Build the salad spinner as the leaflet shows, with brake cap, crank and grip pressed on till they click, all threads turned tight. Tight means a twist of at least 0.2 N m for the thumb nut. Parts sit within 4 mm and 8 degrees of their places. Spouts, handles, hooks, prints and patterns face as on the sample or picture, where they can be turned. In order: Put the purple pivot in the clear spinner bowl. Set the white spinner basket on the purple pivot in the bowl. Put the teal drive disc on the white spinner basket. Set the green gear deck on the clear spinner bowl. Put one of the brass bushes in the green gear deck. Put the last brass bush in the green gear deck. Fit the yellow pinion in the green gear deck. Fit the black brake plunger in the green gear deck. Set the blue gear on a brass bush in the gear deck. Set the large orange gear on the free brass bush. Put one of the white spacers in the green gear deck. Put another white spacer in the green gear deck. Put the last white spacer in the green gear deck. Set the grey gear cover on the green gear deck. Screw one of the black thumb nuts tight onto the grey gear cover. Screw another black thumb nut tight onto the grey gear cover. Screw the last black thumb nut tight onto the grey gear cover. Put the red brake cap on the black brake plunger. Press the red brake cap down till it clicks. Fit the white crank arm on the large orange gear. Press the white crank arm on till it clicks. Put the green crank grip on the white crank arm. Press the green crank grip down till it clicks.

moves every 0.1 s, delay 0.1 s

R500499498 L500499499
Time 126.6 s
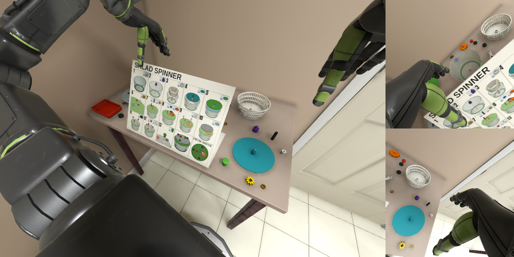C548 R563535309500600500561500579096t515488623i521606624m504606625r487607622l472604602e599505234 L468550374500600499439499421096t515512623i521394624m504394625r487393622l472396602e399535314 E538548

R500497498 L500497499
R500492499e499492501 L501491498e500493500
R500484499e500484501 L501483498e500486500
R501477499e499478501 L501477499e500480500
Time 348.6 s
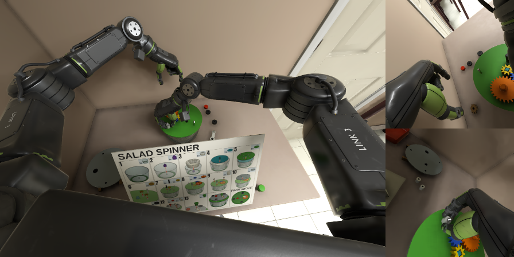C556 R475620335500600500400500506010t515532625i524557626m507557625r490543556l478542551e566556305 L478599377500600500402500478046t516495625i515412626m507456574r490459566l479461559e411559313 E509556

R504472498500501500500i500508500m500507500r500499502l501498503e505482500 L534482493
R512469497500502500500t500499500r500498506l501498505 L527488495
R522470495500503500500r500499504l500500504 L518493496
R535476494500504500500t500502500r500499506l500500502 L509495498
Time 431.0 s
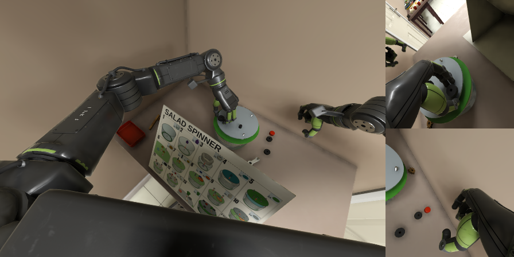C556 R602610324500600500515500599030t516516607i516577608m506544575r490540566l479540559e633552232 L529617340499600501424499565032t515477624i524430625m507430625r490460564l479461559e449565321 E509556

L500499499500455499500r500500502e467490499
L500499499500458499500
L500498499500460499500
L500498499500462499500e493492500
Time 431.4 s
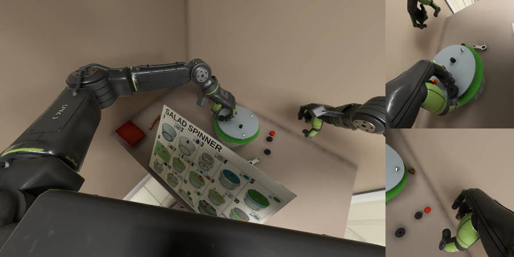C556 R603609324500600500515500599030t516516607i516577608m506544575r490540566l479540559e634552232 L530616340499600501400499503031t515476624i524430625m507430625r490460566l479461560e434561321 E509556

L499499500500462499500
L499499500500461499500
L499498500500459499500
L500499499500454499500
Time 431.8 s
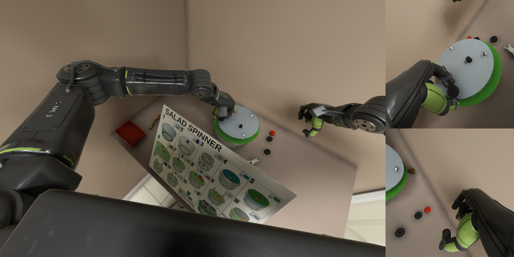C556 R603609324500600500515500599030t516516607i516577608m506544575r490540566l479540559e634552232 L530616340499600500414500449031t515476624i524430625m507430625r490460566l479461560e433559321 E509556

L500499500500449499500
L500498500500447500500e541508501
L499499499500447500500
L499499499500447500500e550509495
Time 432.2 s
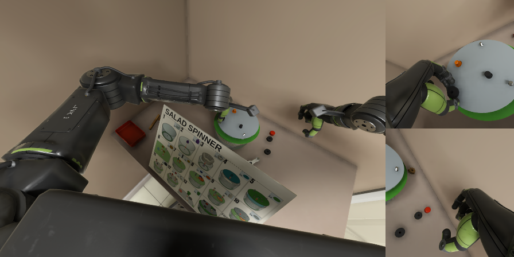C556 R603609325500600500515500599030t516516607i516577608m506544575r490540566l479540559e634552232 L530616340500600500469500405031t515476624i524430625m507430625r490460566l479461560e445563322 E509556

L498500499499448500500e548506493
L498499498499454501500e541492494
L498499498500465501500
L498498499500481501500e518496496
